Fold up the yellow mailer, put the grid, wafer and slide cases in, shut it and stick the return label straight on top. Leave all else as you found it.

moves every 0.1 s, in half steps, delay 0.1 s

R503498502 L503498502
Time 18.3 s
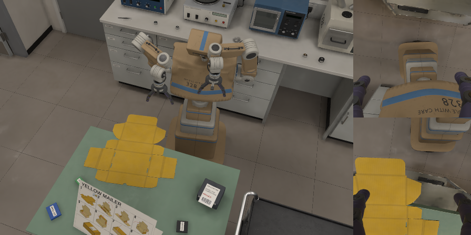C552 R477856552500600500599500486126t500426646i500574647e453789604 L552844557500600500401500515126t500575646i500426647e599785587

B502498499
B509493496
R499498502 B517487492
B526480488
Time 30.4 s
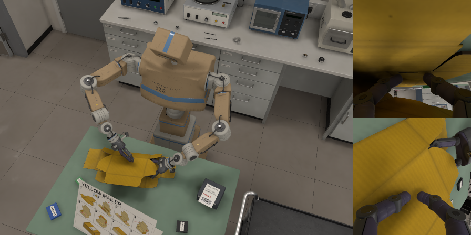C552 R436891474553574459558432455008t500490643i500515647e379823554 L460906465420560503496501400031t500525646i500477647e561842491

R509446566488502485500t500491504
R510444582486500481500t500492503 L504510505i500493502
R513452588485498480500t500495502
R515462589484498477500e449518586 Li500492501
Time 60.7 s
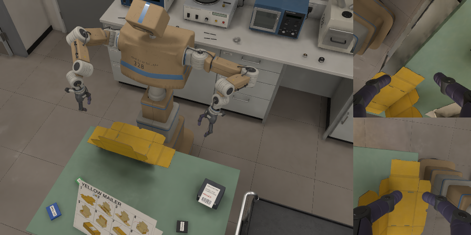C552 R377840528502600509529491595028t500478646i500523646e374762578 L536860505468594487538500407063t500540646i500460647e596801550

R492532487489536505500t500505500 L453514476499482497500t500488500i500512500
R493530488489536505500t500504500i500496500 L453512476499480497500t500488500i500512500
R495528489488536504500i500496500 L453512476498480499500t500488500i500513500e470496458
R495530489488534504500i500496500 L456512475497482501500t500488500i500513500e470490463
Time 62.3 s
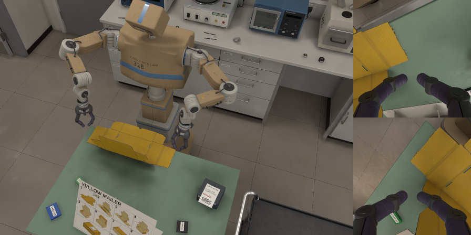C552 R373866515492598480595513528013t500485646i500515646e359780577 L501874482479594472578499437013t500515646i500485647e566801522

R493530488484534494500 L456512475496480502500
R493528488484534494500 L458512477498482503500
R495530489484534494500 L456512475498482503500
R496530488486534493500 L456512475496482502500
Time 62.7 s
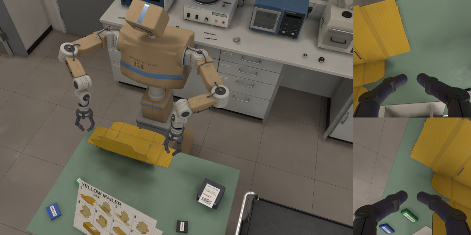C552 R371873511489595471599511499013t500485646i500515646e356787577 L491877476482593467587499450013t500515646i500485647e553803517

R496530488486532493500e499524494 L458514477496482502500
R495530487484532492500 L456514475496482502500
R496530488484532492500 L456512475496482502500
R495526489484530492500 L460512478496482502500
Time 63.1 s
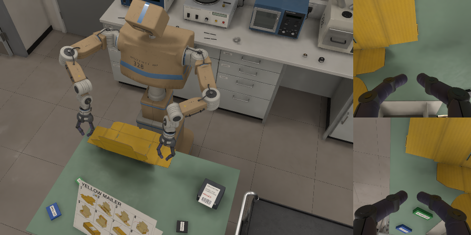C552 R370880508487593464597504475013t500485646i500515646e355793576 L482881470485592464592500462013t500515646i500485647e541805514

R497516493490520493500 L475506488
L491500499497496501500
hold
hold
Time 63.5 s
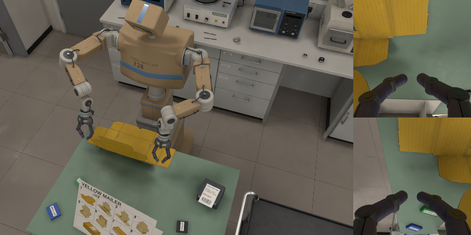C552 R370882507487591462594499466013t500485646i500515646e354795576 L479882468487591462594500467013t500515646i500485647e537806514

hold
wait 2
R502496501
hold
hold
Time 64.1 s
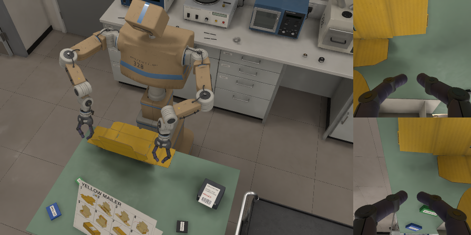C552 R370882506487591462594499467013t500485646i500515646e354795576 L479882468487591461594500467013t500515646i500485647e537806514

hold
R502502504e502516497 L502502501
R502516504e494552501 L502516501e497534501
R502534504e492586502 L501532503e494562501
R499546502e493598503 L501546503e496578502
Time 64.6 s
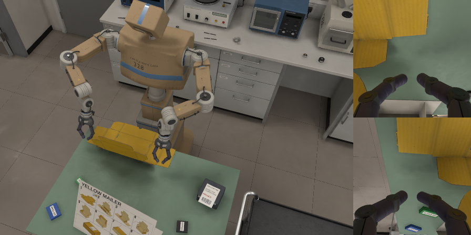C552 R370885507487591462594499467013t500485646i500515646e353804577 L479885468486591461594500467013t500515646i500485647e537813514

R501552503e497598501 L501552503e495580504
R501542503e500580500 L501542503e494566501
R502532504e500572500 L499532504e494558501
R502520504e503564499 L502520504e493550500
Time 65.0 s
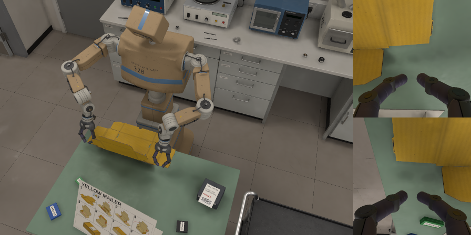C552 R370895507487591462594500467013t500485646i500515646e352821578 L479895468487591462594500467013t500515646i500485647e537827514

R501506503e504540498 L501506503e494530501
Re505514496 Le494510501
hold
hold
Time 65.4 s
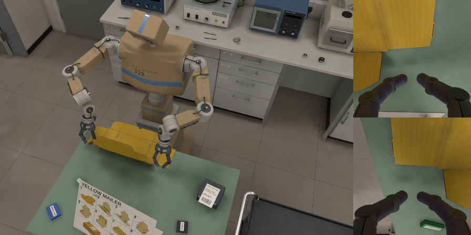C552 R370896507487591462594500467013t500485646i500515646e352827578 L479896468486591461594500467013t500515646i500485647e537831515

hold
R502516504e505504496 L502516504
R503534507e504506498 L504534505e502506501
R503538507 L506538506
R502530504 L504528505
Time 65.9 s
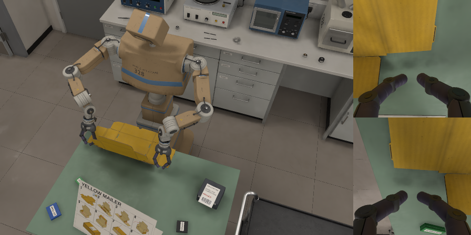C552 R370900507487591462594500466013t500485646i500515646e352827578 L479900468487591462594500467013t500515646i500485647e537832515

R502522504 L504522505
R502516504 L503516502
R502512504 L502514504
R502512504 L501510506
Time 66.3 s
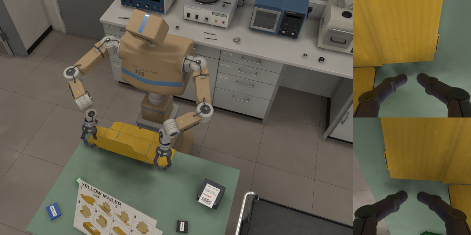C552 R370906507487591462594500466013t500485646i500515646e352830578 L480906469487591462594500467013t500515646i500485647e538835515

R502506511 L505506511
R505506521 L507504519
R508506524502498501500t500499501 L511504527
R510504528t500498501i500500501 L510504531t500501501
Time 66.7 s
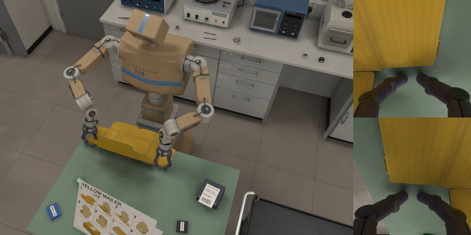C552 R371906509486591461594500466012t500486645i500515646e351831579 L480906470486591461594500467012t500515646i500486646e540836516

R509504526 L510504528503498499500
R507506522t500497501 L509504526e506494499
R505506518 L507504522t500502501i500498501e504490498
Ri500502501 L506504516e501492498
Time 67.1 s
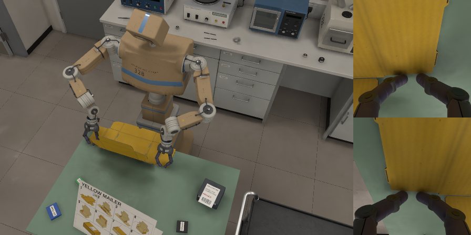C552 R373906512486591461594500467011t500485646i500514646e350831580 L482906475487591461595500468012t500514646i500486646e542835516

R499502502t500498501 L501500503t500503501e494494498
R496496492i500503501 L497496491e488492497
R495484489 L496484488e487480494
R499470494t500498501 L497468493e493468493
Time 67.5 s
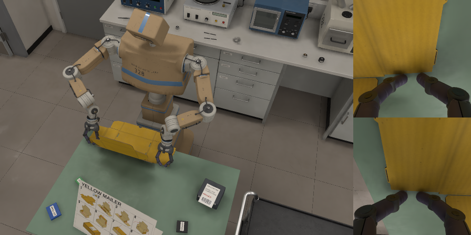C552 R372906512486591462594500467014t500484646i500515647e350830580 L482906474487592462595500468015t500516646i500485647e541832515

R501452503t500501500i500501500e498460496 L501450503t500499500e497452491
R502442508i500499500e496444495 L502442508i500501500e500444493
R503458507e501458496 L503458507e499460494
R502482504 L502482504
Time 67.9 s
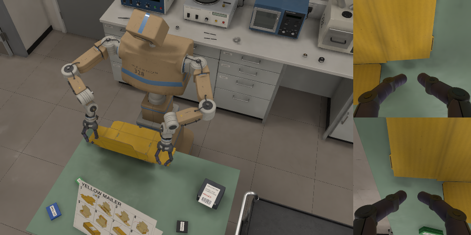C552 R372897512486591461595500467015t500484646i500516647e349822579 L482897474487591461595500467015t500516646i500484647e542823514

hold
hold
R504486498501484503500t500495500i500505500e501484498 L493496507500502500500t500505500i500495500
R507474493499470504500t500492500i500508500e500470500 L484494513501506498500t500517500i500483500e482492498
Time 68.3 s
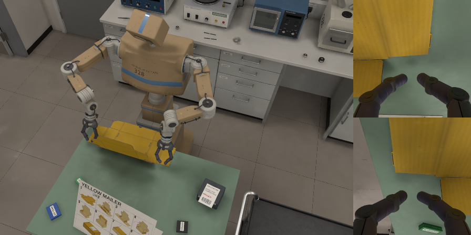C552 R372896512486591462594500467014t500484646i500515647e350822579 L482896474487592462595500468014t500516646i500485647e541822514

R510468492500464507500 L477494516501508498500t500525500i500474500e478484497
R512472496500462507500 L477494516502508497500e473480497
R516478501500464507500 L480496515504506498500i500487499e475488498
R518482505497462508500 L478496514503506499500e479488498
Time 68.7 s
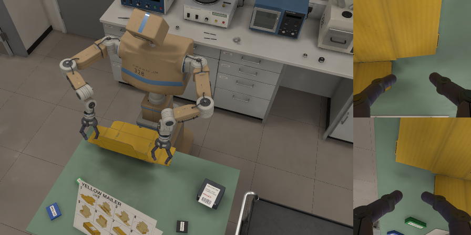C552 R374891510491591459599505490029t500477646i500522647e349816580 L478896477486592463593499463057t500538647i500464647e538820513

R523486513497464508500 L478494514503508499500e479484498
R524492521497464508500 L480494515501508498500
R530496527497464508500 L480494515501508498500
R533496527496464509500 L478492514503508499500
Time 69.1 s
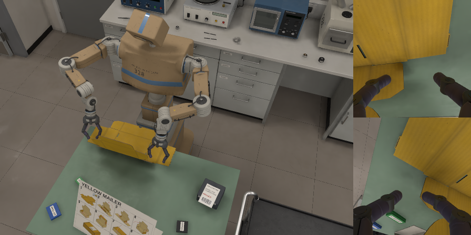C552 R379889512497590457598511516030t500476646i500523647e347815582 L474896479486593466591499458065t500541646i500459647e534817513

R536502529496464509500 L480494515504508498500
R534504528496464509500 L481494514502506497500
R535504526496464509500 L480494515501506498500
R537502525496464509500 L478496514503508499500e477488502
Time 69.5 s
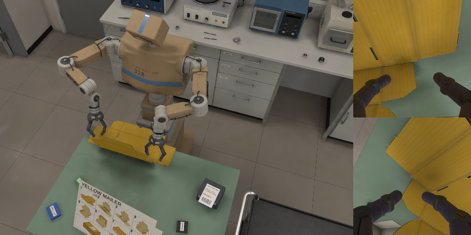C552 R385890517503589454590518540030t500476646i500523647e345815584 L469895482485594468589498454065t500541646i500459647e530816513

R536500522494464508500 L478496514503508499500e479486503
R535498516494466508500 L481494514501508498500e474488502
R533498512493464510500 L480494515501508498500e479490503
R533494508492464512500 L480494515503508499500
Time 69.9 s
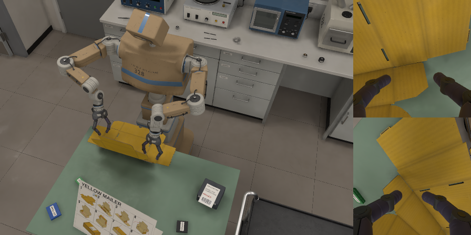C552 R394890521509587452573527563030t500476646i500523647e345816584 L464894485484594470586498448065t500541646i500459647e524813514

R531494504492466512500 L481496514503506499500
R531492501491464511500 L481496514503506499500
R530492498492466509500 L480494515501508498500
R529492500491466511500 L480494515501508498500
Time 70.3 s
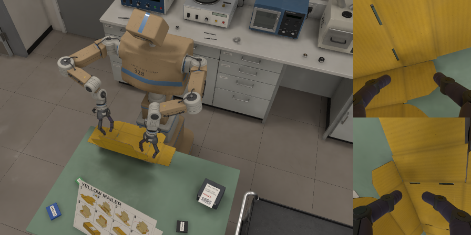C552 R399890521514585450555535576030t500476646i500523647e345816584 L460894487484595473583498445065t500541646i500459647e522813514

R532494502491466511500 L480494515503508499500
R532496507489466512500 L481494514503508499500
R533498512488466511500 L481494514503508499500
R535500516488466511500 L478494514501508498500
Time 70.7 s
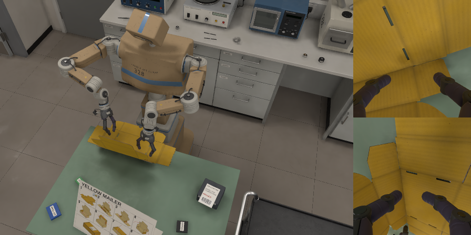C552 R406889522520583448529545584030t500476646i500523647e346817583 L455893490483596476579499439065t500541646i500459647e517812515

R535506523488466511500 L480494515500508500500
R538510530488466511500 L480496515502506501500
R541516540488468511500 L481496514503506499500
R544520546487468513500 L481494514503508499500
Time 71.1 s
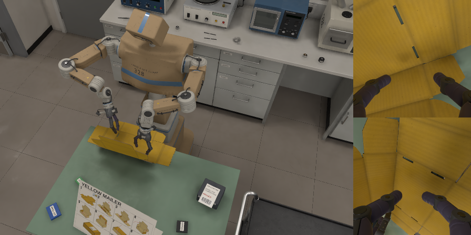C552 R413891527526580447504554584030t500476646i500523647e346820583 L450893493482596478576499436065t500541646i500459647e513812516

R546524553485468512500 L481494514500508500500
R547526558485468512500 L480494515502508501500
R549530567485468512500 L480494515503508499500
R551534571484468513500 L481494514503508499500
